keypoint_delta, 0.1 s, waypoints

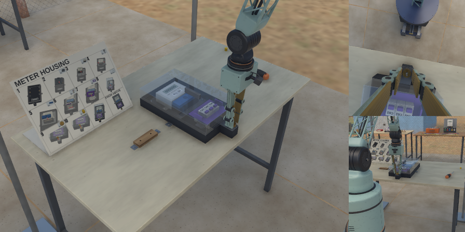R 228 887 1096, 0 100 0, -63 0 -77, 33. Camera 966, 0 62 78, 100 0 0

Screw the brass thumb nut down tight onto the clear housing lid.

R500501500474499511526500489
